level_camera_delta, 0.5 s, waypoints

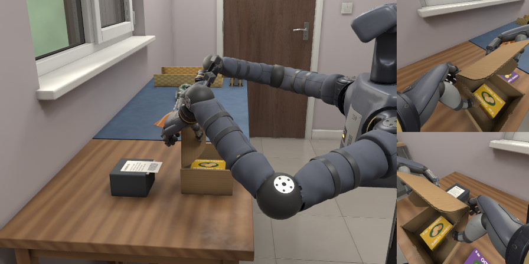R -21 410 1265, 15 83 -53, -97 1 -25, 61, tips 16 9 124, 21 84 125, 4 84 125, -12 85 122, -27 87 110. L -38 410 1091, 26 83 49, 89 -1 -45, 60, tips 16 -10 125, 21 -84 125, 4 -84 125, -12 -85 122, -28 -87 109. Base. Camera 1368, 0 34 94, 100 1 0

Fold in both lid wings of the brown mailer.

R512503497500500505499t501501500i500500500r500500500l500501500 L512503501501500505499t501499500i500501501m500500500r500500500 B500500500
